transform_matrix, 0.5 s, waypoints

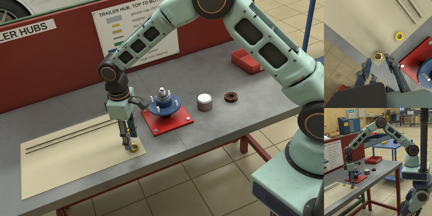R 504 288 907, 1 1 -100, 68 -73 0, 50. Base. Camera -215 567 1619, 68 -39 -62, -59 -80 -13
matrix: 0.732 0.681 0.005 0.504 0.681 -0.733 0.010 0.288 0.010 -0.003 -1.000 0.907; gripper: 0.050
base: 0.000 0.000 0.000

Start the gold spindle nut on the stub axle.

matrix: 0.735 0.678 0.006 0.505 0.678 -0.735 0.010 0.287 0.011 -0.004 -1.000 0.877
